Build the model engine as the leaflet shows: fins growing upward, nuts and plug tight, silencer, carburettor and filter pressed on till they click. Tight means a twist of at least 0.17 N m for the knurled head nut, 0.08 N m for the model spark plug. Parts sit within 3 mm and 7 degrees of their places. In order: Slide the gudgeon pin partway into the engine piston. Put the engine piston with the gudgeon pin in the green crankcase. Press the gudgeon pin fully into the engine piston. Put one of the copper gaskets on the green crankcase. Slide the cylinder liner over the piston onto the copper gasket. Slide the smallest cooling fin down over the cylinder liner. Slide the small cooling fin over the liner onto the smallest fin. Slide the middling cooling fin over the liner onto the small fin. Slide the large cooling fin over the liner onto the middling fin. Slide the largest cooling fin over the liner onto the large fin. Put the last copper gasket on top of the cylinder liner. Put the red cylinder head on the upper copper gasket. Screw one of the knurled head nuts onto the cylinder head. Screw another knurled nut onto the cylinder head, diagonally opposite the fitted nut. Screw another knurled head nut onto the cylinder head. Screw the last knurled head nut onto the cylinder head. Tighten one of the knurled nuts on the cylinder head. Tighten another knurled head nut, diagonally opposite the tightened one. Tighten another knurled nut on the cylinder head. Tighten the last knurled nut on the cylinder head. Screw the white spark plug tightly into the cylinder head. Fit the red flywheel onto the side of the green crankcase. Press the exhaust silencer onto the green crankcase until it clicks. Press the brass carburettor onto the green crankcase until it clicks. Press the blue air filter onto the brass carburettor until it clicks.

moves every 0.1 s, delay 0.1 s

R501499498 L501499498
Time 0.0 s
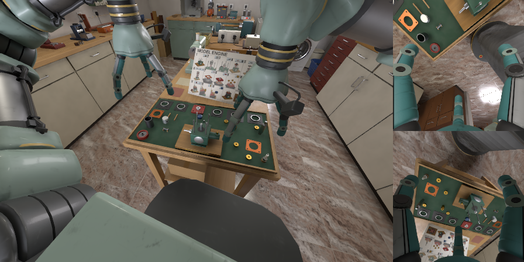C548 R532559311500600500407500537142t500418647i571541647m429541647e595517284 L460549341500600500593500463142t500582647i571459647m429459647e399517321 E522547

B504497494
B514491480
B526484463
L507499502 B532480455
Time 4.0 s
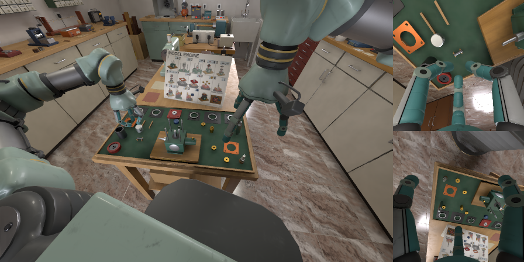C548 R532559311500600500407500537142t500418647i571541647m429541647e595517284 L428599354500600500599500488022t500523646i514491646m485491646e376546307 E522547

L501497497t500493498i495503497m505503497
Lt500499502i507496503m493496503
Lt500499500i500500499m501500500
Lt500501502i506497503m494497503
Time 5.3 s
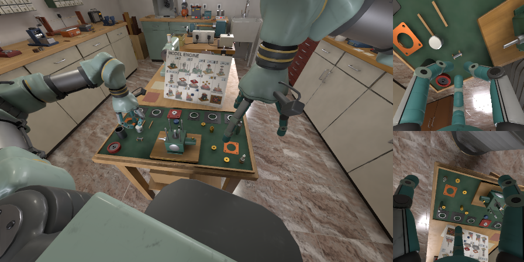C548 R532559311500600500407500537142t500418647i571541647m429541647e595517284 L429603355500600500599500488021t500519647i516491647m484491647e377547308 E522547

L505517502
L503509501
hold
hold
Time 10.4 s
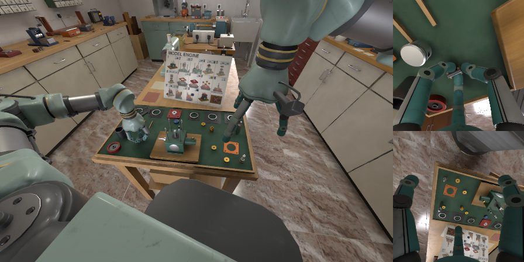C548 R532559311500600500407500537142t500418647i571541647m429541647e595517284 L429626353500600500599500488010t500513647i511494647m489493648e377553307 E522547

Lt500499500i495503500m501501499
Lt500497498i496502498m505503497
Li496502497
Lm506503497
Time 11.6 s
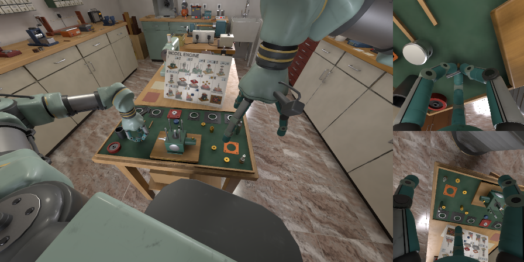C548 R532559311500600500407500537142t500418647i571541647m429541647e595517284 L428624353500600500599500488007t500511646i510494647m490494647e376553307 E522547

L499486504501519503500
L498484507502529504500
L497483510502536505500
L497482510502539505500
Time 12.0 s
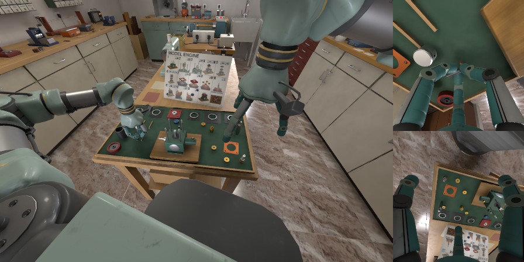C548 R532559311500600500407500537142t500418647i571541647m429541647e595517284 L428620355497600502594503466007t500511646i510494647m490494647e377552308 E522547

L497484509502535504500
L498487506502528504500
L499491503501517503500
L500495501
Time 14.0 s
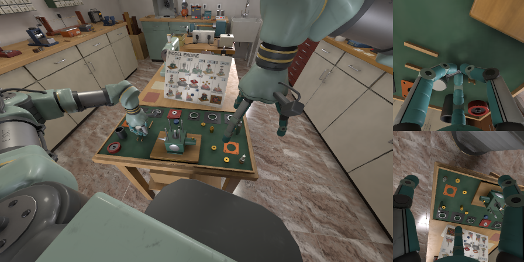C548 R532559311500600500407500537142t500418647i571541647m429541647e595518284 L429626363496600505571506429007t500512646i510494646m490494647e381552312 E522547

L496498503
L497498502
hold
hold
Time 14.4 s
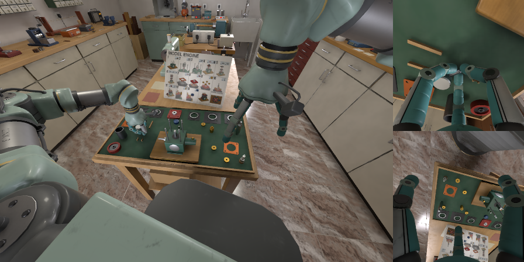C548 R532559311500600500407500537142t500418647i571541647m429541647e595518284 L427626364496600505571506429007t500512646i510494646m490494647e381552312 E522547

hold
Lt500499500i496501499m504501499
Li499500500m501500500
Lt500501500i501500500m499500500
Lt500502500i502499500m498499500
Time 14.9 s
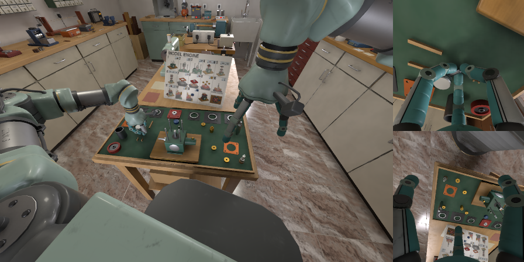C548 R532559311500600500407500537142t500418647i571541647m429541647e595518284 L427626364496600505571506429008t500512646i511494647m489494647e381552312 E522547

Lt500504499i503498499m497498499
Lt500505500i504498500m496498500
Lt500505500i505497500m495497500
Lt500504501
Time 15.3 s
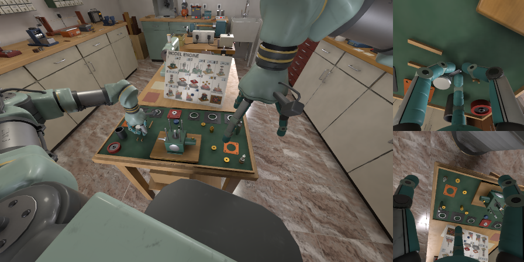C548 R532559311500600500407500537142t500418647i571541647m429541647e595518284 L427626364496600505571506429017t500517646i514492646m486492647e381552312 E522547

hold
hold
L500497499
L500490499
L500483499t500504500i503498500m497498500
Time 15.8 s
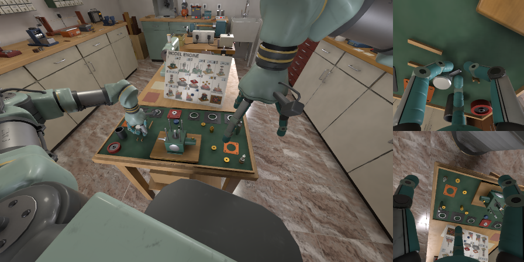C548 R532559311500600500407500537142t500418647i571541647m429541647e595518284 L427626364496600505571506429023t500520647i517490646m483490647e381552312 E522547

L500479500t500512500i510494500m489494500
L498478502499500499500t500512500i511493501m489494500
L493477507498500498500
L489474511497500497500i504498500
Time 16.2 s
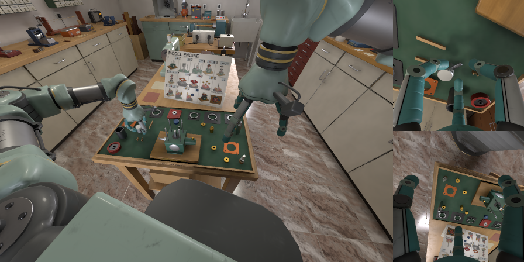C548 R532559311500600500407500537142t500418647i571541647m429541647e595518284 L427620365497600504570505429045t500531647i526485647m474485647e380551312 E522547

L487475513497500497500t500501500
L489478511497500497500
L493486507
hold
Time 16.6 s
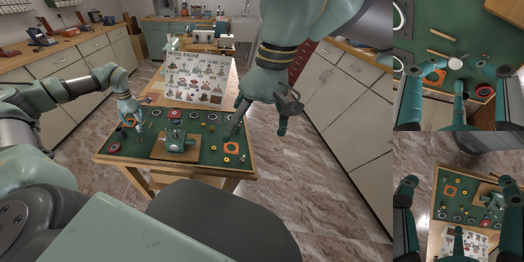C548 R532559311500600500407500537142t500418647i571541647m429541647e595518284 L423612369501600501571500429049t500533647i528484647m472484647e380549312 E522547

hold
hold
L501506498500499501500
L501514498
L501521498
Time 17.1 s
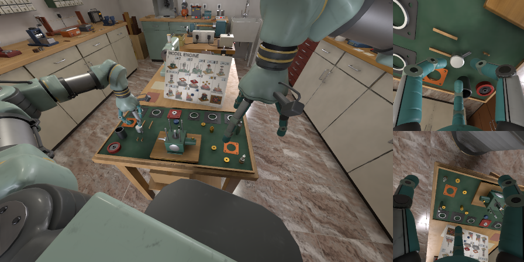C548 R532559311500600500407500537142t500418647i571541647m429541647e595518284 L422613369501600500571500429049t500533647i529484647m472484647e381549312 E522547

L500522499
L500520499
L500516498
L501509498
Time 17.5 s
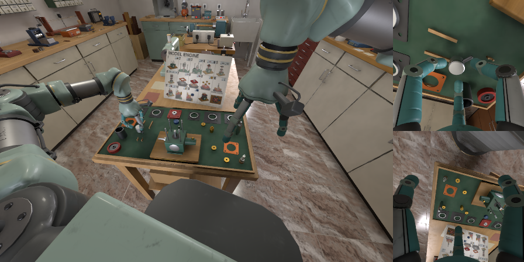C548 R532559311500600500407500537142t500418647i571541647m429541647e595518284 L422619369500600500571500430049t500533647i529484647m472484647e381551313 E522547

hold
hold
Lt500495500i496502500m505502500
Lm505503500
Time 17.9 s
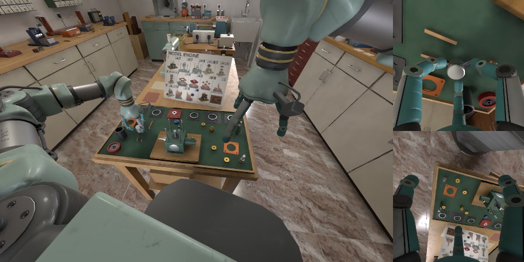C548 R532559311500600500407500537142t500418647i571541647m429541647e595518284 L422622369500600500571500430049t500533647i529484647m472484647e381552313 E522547

Lt500494500i495502500m505503500
Lt500495500i495502500m505503500
Lt500495500i496503500m505503500
Lt500495500i496503500m506503500
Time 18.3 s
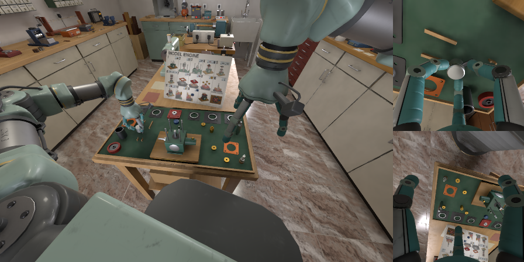C548 R532559311500600500407500537142t500418647i571541647m429541647e595518284 L422622369500600500571500430037t500526647i523486647m477487647e381552313 E522547

Lt500495500i500500499m501500499
L500499499t500495500i500499500
Lt500495500
Lt500499499i498501499m503502499
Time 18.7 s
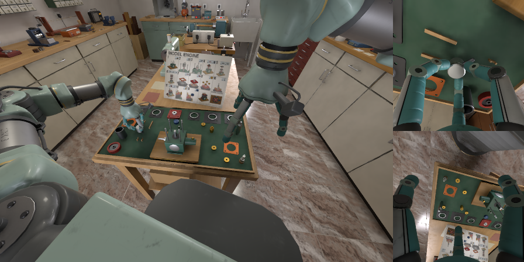C548 R532559311500600500407500537142t500418647i571541647m429541647e595518284 L422622369500600500571500430031t500520647i523487647m478488647e381552313 E522547

Lt500496498i492505497m509505497
Lt500492496i487508495m514508495
Lt500491496i487507495
Lt500493497i490505496m510505496
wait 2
L501492498
L503485498500499500500
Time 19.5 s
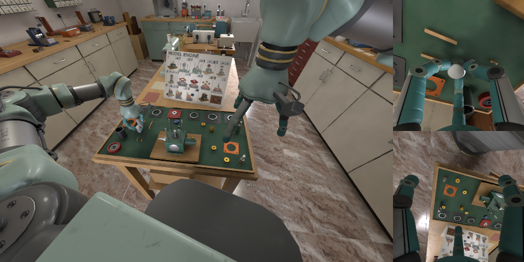C548 R532559311500600500407500537142t500418647i571541647m429541647e595518284 L422622369500600500571500430028t500518646i522488646m480489647e381552313 E522547

L508479495500497500500
L515476492500495500500
L525470487500491500500t500492496i489505495m511505495
L533463483500489501500t500491496i487506494m513506494
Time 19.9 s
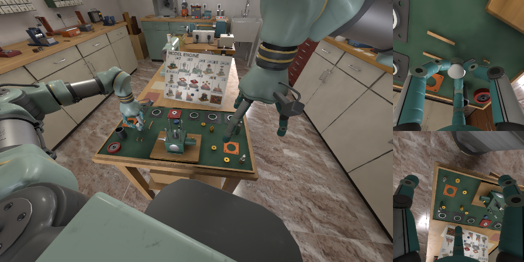C548 R532559311500600500407500537142t500418647i571541647m429541647e595518284 L425616368500600500574500432028t500518646i522488646m480489647e381550313 E522547

L540457479500486501500t500490496i486507494m514507494e511485511
L543454478500485500500e515482514
L544453477500485500500
L544453477499485500500
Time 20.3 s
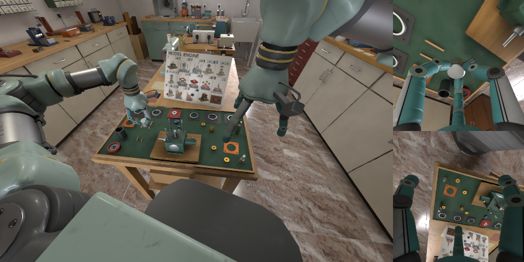C548 R532559311500600500407500537142t500418647i571541647m429541647e595517284 L440601361500600501585501447027t500518646i522488646m480489647e385544316 E522547

L544453477499485500500
L545453477499485500500
L545456477500484500500
L546461476500484500500
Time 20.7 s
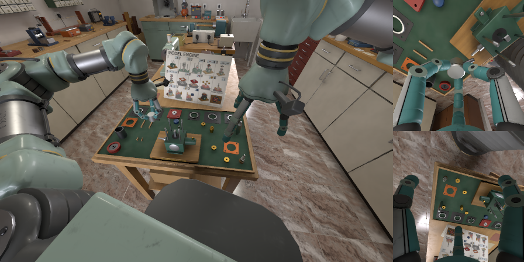C548 R532559311500600500407500537142t500418647i571541647m429541647e595517284 L453587354500600500592500460027t500518646i522488646m480489647e390539321 E522547

L546471476500484500500
L544483477500485500500
L539498480500487500500
L533509482500489499500
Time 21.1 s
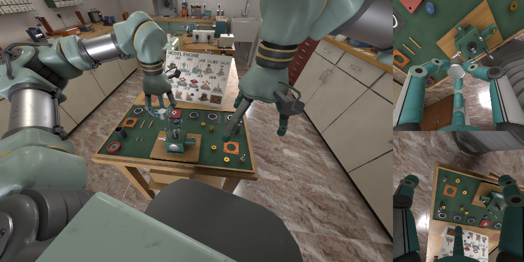C548 R532559311500600500407500537142t500418647i571541647m429541647e594517284 L469578346499600500598501480027t500518646i522488646m480489647e403533329 E522547

L525515486500491499500
L518516490500493499500
L510511494
hold
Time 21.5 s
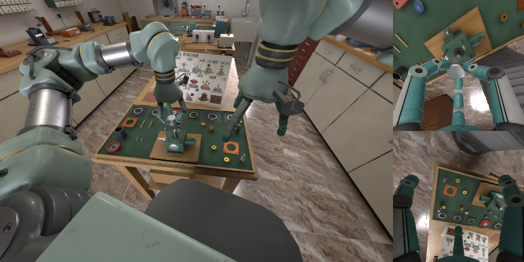C548 R532559311500600500407500537142t500418647i571541647m429541647e594517284 L476584343500600500599500488027t500518646i522488646m480489647e408537332 E522547

hold
hold
L502506499498500503500
L503513499497500505500
L504519499496501507500m515507493
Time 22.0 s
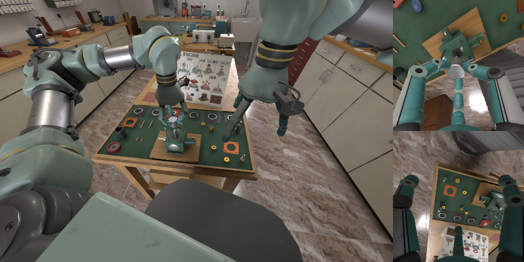C548 R532559311500600500407500537142t500418647i571541647m429541647e594517284 L476585343500600500599500489027t500518646i522488646m480489647e408537332 E522547

L504519499497501506500
L503515499
L502510499500500502500
L501504499500500501500
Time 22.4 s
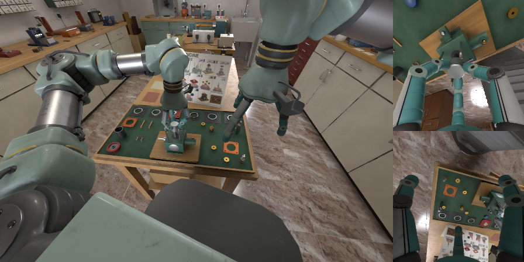C548 R532559311500600500407500537142t500418647i571541647m429541647e594517284 L477591343493600496599507488027t500518646i522488646m480489647e412539335 E522547

L500501498
L499499498
L498499497
L497499497
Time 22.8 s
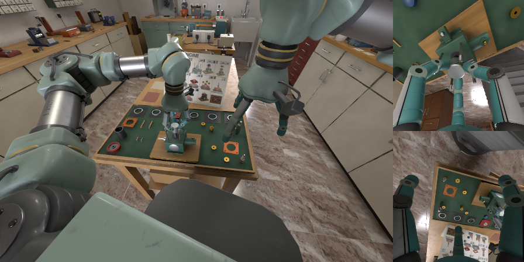C548 R532559311500600500407500537142t500418647i571541647m429541647e594517284 L477593343492600496599508488027t500518646i522488646m481489647e413539335 E522547

L497500497
L498500497
L498499497i485507494
hold
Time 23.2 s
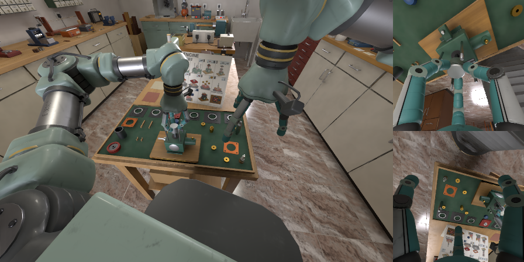C548 R532559311500600500407500537142t500418647i571541647m429541647e594517284 L476593342492600496599508488027t500518646i522488646m481489647e412540335 E522547

hold
L500499498501500498500
L499500498502500496500
L499501498503500494500
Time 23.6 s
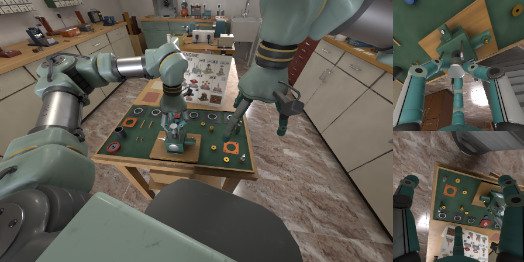C548 R532559311500600500407500537142t500418647i571541647m429541647e594517284 L476593342492600496599507488027t500518646i522488646m481489647e411540334 E522547

L499501498503500493500
hold
L500500499
hold
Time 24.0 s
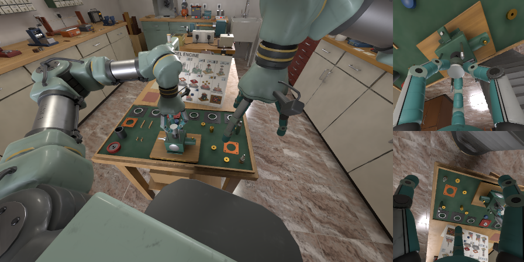C548 R532559311500600500407500537142t500418647i571541647m429541647e594517284 L476594342500600499599500488027t500518646i522488646m481489647e407542333 E522547

L501499499501500500500
hold
hold
hold
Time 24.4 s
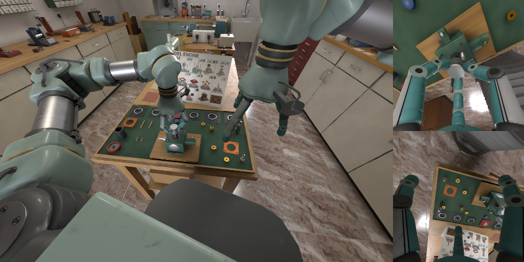C548 R532559311500600500407500537142t500418647i571541647m429541647e594517284 L476594342500600500599500488027t500518646i522488646m481489646e407542332 E522547

L501502499
L501506499
L501509499
L500510499t500493497i488505495m511505495
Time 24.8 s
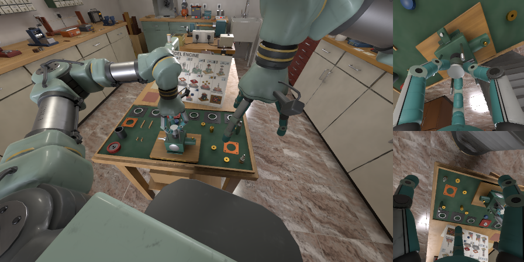C548 R532559311500600500407500537142t500418647i571541647m429541647e594517284 L476595342500600500599500488027t500518646i522488646m481489646e407543333 E522547

Lt500498499i496502499m504502499
Lt500501500i501500500m499500500
Lt500502500i502499500m499499500
L501499498t500503500i503498500m498498500
